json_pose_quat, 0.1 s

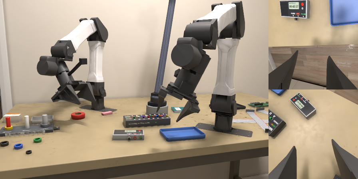R 320 -140 113, 10 62 -78, 99 -3 10, 75. L 327 185 112, 17 -38 -91, -33 85 -41, 62. Camera 950 430 302, -85 -49 -18, -50 86 0
{"right": {"position": [0.320, -0.140, 0.113], "rotation": [0.197, -0.665, -0.668, -0.270], "gripper": 0.075}, "left": {"position": [0.327, 0.185, 0.112], "rotation": [0.048, -0.183, 0.960, -0.205], "gripper": 0.062}}

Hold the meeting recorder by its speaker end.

{"right": {"position": [0.319, -0.104, 0.107], "rotation": [0.210, -0.620, -0.712, -0.254]}, "left": {"position": [0.329, 0.158, 0.106], "rotation": [0.010, -0.195, 0.961, -0.196], "gripper": 0.033}}
